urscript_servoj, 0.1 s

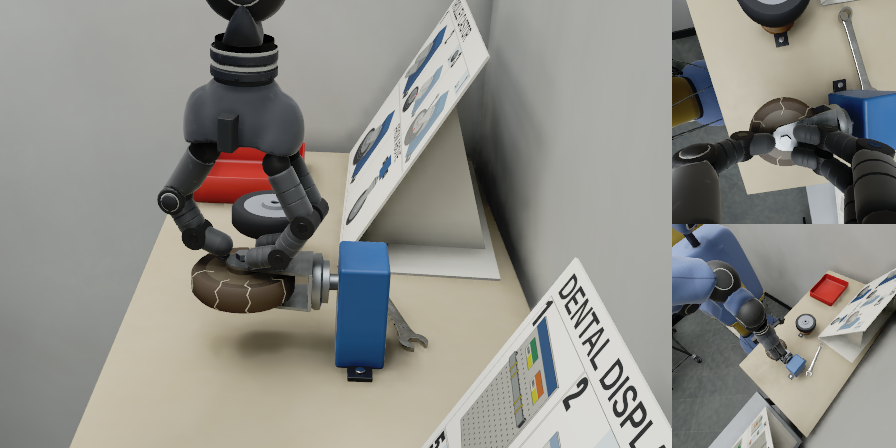R joints 150 26 -134 124 -50 37 -164, 599 -124 100, -1 1 -100, 96 -26 -1, 18, tips 0 -21 159, 15 19 160, -15 19 160. Torso joints 442. Base. Camera 655 -967 494, 4 92 -39, 100 -2 4
servoj([2.6205, 0.4496, -2.3441, 2.1688, -0.8808, 0.6485, -2.8670])
rq_move(225)
set_thumb([0.000, -0.021, 0.159])
set_index([0.015, 0.019, 0.160])
set_middle([-0.015, 0.019, 0.160])
set_torso([0.442])
set_base([0.000, 0.000, 0.0000])

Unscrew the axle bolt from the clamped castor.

servoj([2.6217, 0.4474, -2.3422, 2.1726, -0.8830, 0.6422, -2.8547])
rq_move(224)
set_index([0.015, 0.020, 0.160])
set_middle([-0.015, 0.020, 0.160])
set_base([0.000, 0.000, -0.0001])
